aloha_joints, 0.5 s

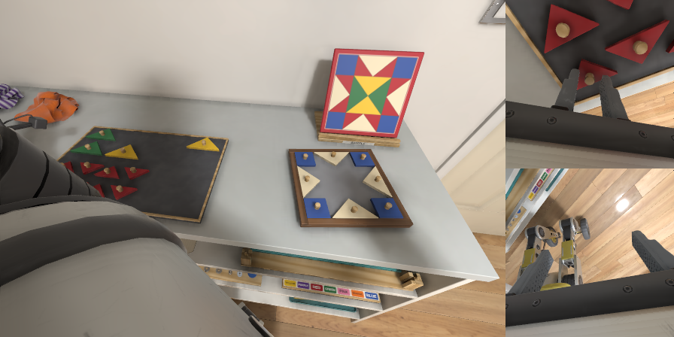R joints -7 106 32 133 -61 96 -130, 274 -296 1059, 0 0 -100, 0 -100 0, 110. L joints 98 132 -107 77 -94 79 -61, 19 695 834, -1 0 -100, -13 -99 0, 29. Torso joints 381. Base. Head 39 47. Camera 102 50 1253, 53 43 -74, 63 -78 0
[1.717, 2.304, -1.867, 1.352, -1.632, 1.371, -1.062, 0.27, -0.120, 1.858, 0.567, 2.320, -1.061, 1.680, -2.262, 1.00, 0.381, 0.000, 0.000, 0.000, 0.681, 0.828]

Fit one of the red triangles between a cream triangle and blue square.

[1.720, 2.303, -1.872, 1.348, -1.633, 1.366, -1.063, 0.00, -0.120, 1.858, 0.567, 2.320, -1.061, 1.680, -2.262, 1.00, 0.381, 0.000, 0.000, 0.000, 0.680, 0.828]
